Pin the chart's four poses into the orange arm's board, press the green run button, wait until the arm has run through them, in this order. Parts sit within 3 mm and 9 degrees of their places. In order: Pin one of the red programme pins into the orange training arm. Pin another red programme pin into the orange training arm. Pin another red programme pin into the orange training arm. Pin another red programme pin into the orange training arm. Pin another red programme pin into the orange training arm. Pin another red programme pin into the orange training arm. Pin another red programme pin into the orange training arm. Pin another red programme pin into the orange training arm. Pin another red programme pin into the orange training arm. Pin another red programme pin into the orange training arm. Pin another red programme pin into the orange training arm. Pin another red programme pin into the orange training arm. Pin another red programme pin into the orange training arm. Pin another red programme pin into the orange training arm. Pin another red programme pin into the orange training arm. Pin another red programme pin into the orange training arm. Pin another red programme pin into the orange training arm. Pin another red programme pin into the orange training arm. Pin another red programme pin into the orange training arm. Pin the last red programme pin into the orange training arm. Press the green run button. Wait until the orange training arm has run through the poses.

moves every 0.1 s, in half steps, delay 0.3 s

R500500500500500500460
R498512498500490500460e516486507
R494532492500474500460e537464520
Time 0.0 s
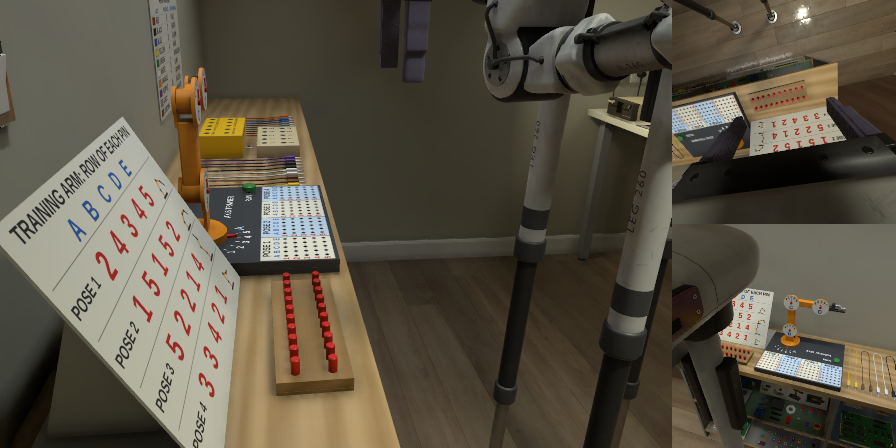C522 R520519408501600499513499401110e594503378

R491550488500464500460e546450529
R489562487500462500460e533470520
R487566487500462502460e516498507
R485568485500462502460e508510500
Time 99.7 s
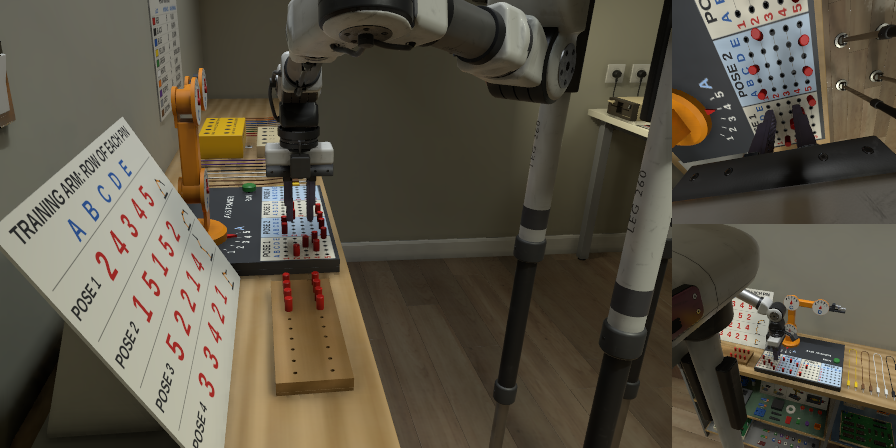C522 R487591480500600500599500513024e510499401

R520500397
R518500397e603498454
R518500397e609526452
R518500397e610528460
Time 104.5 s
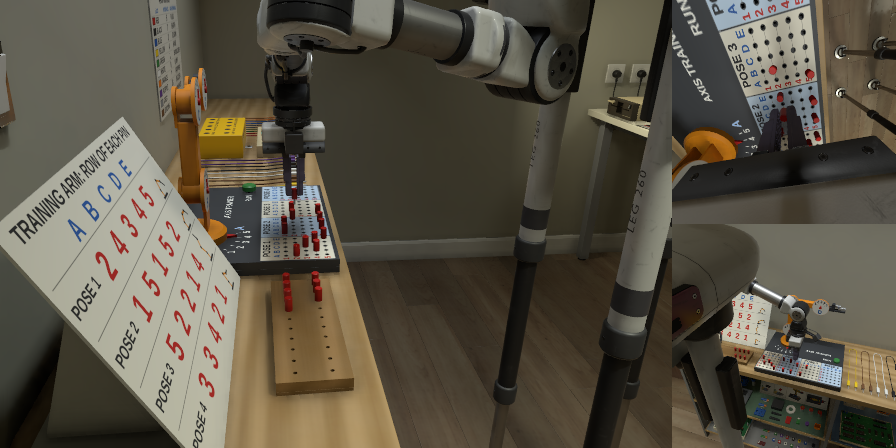C522 R482586507500600499599500513010e494502421

R497536512
R500526502
R500510500
hold
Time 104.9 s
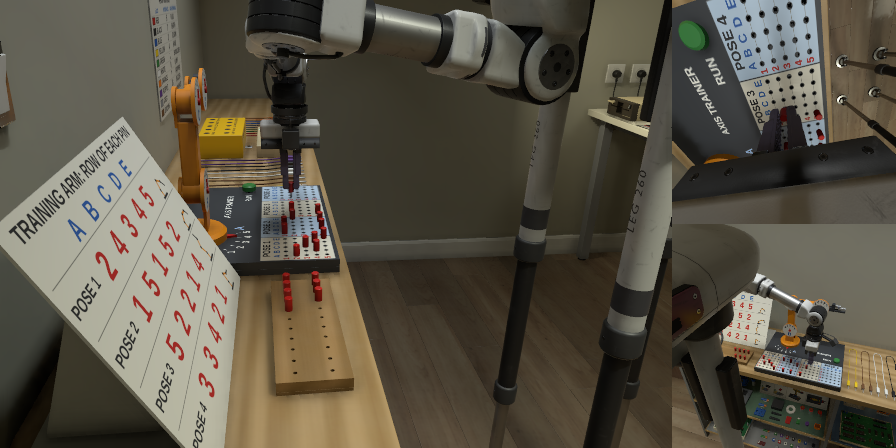C522 R480590521500600500599500513010e487506434

hold
R500502500
R502506500
R502512500
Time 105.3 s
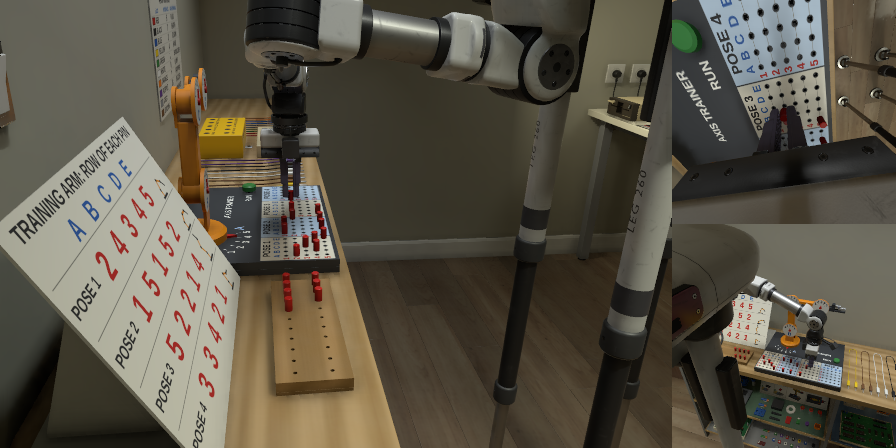C522 R480593522500600500599500513010e486507435

R500516500
R500518500
R500520500
R500514500
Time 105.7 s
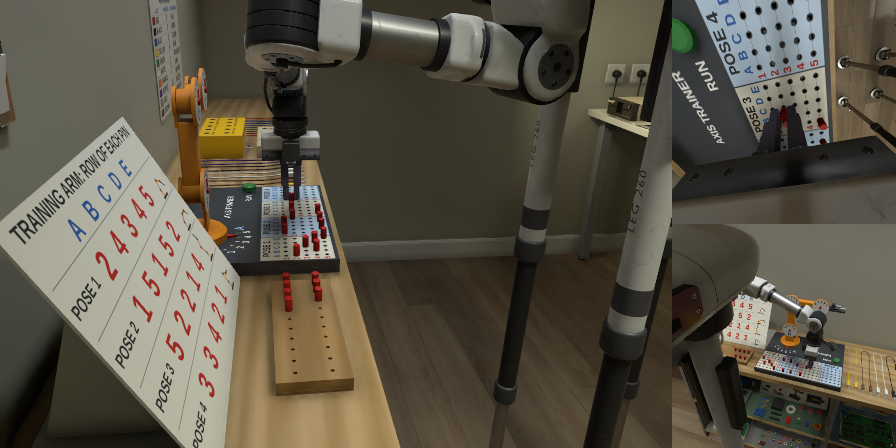C522 R480595522500600500599500513010e486508435

hold
hold
R500504500500500500514
hold
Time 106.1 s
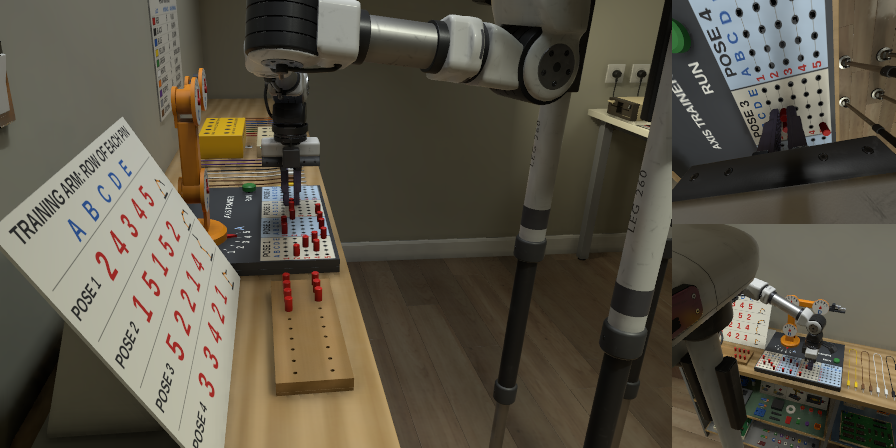C522 R480598522500600500599500513010e486510436

hold
hold
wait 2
R500488498
R500468500
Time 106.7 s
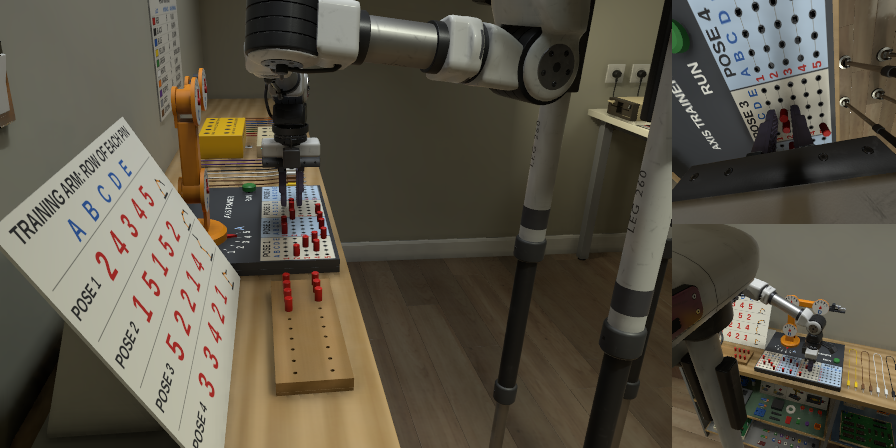C522 R480598522500600500599500513024e486510436

R499460488
R502470464
R504484434
R505494408
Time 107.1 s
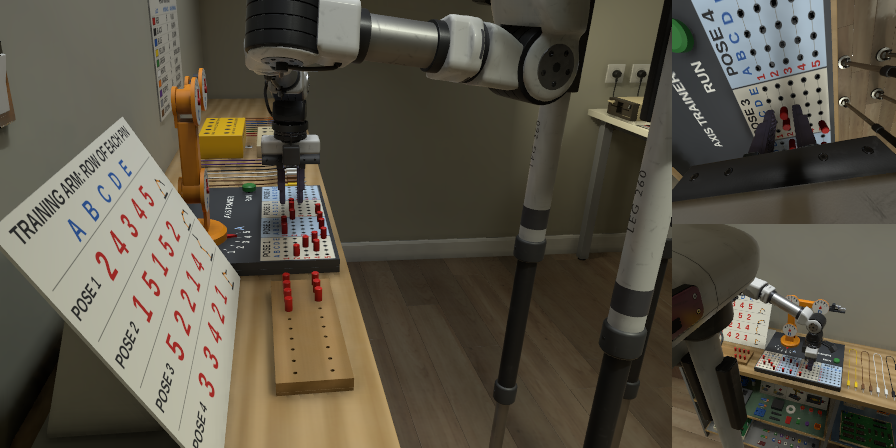C522 R480595522500600500599500513024e486508435

R508498393
R510500389
R508500389
R508500389
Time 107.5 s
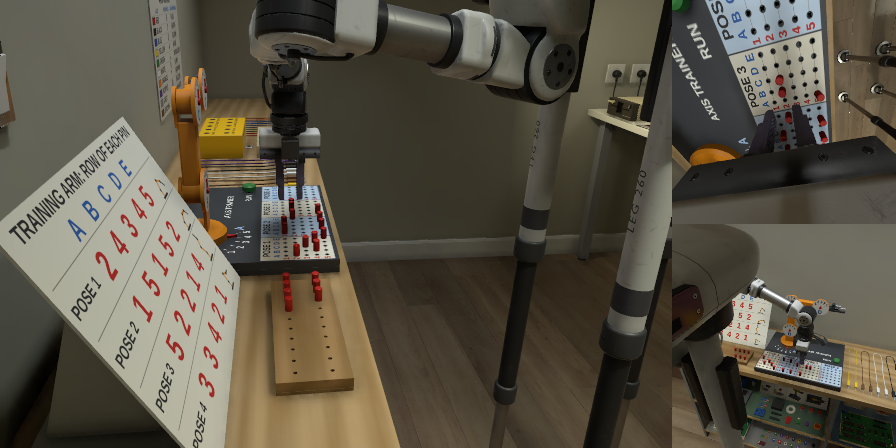C522 R480591509499600500599501513024e492504423

R508500389
R508500389
R507500387
R508500389
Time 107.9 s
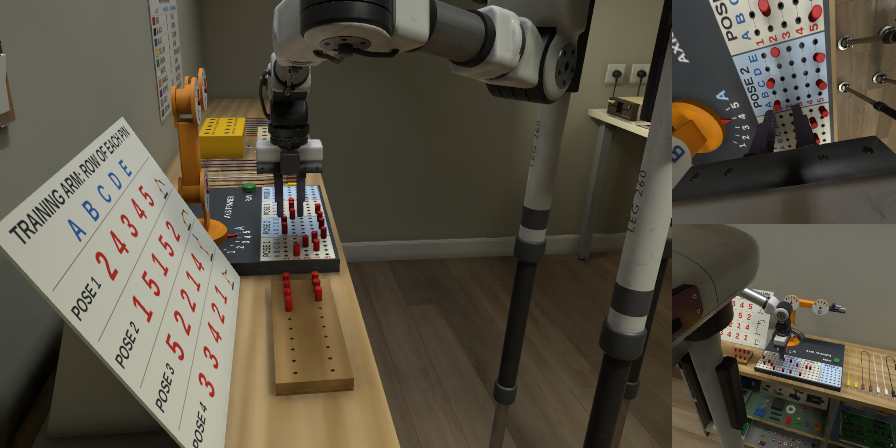C522 R482591485500600500599500513024e507501403

R508500389e595498444
R508500389
R507500387
R507500387
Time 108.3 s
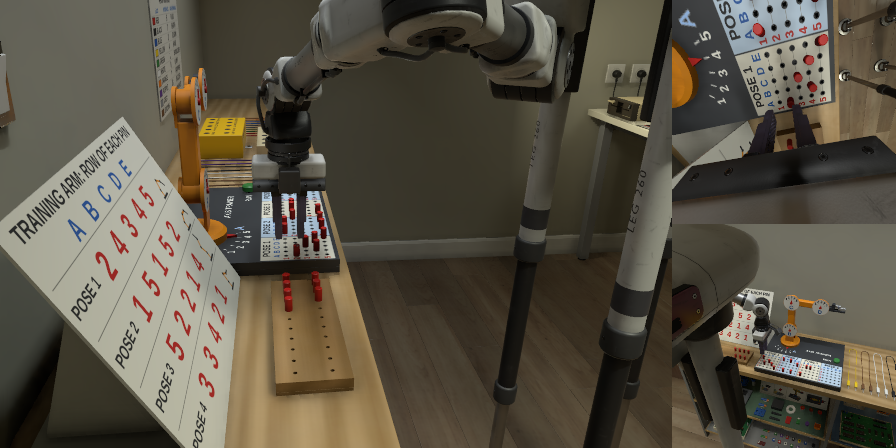C522 R484591461500600500599500513024e527498388

R506504397
R505508418
R503514444
R502520474
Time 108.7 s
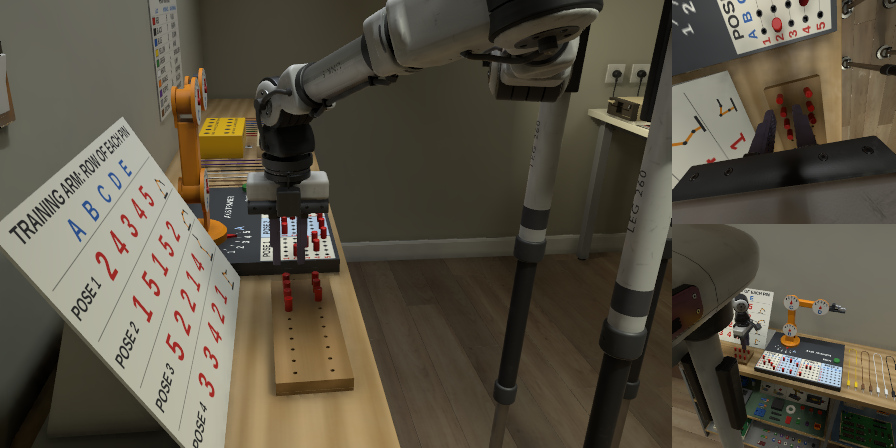C522 R486591437500600500599500513024e547498379

R502520492
hold
hold
hold
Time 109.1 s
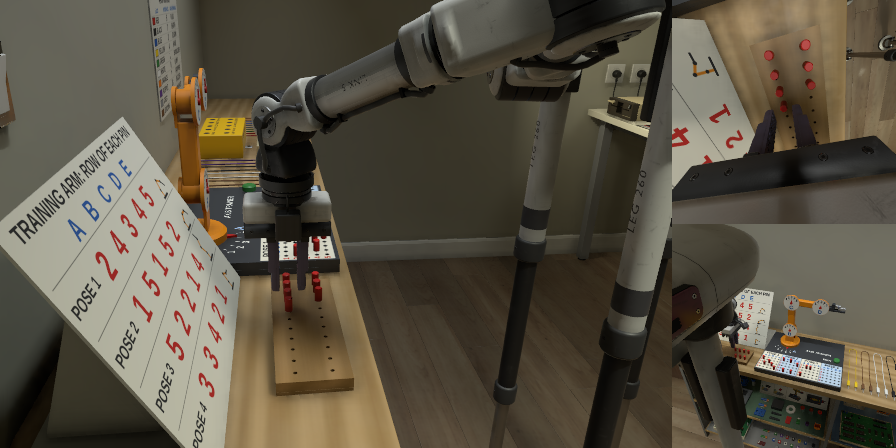C522 R487594425500600500599500513024e555499377

R498514502
R498526502
R498524502
R500516500
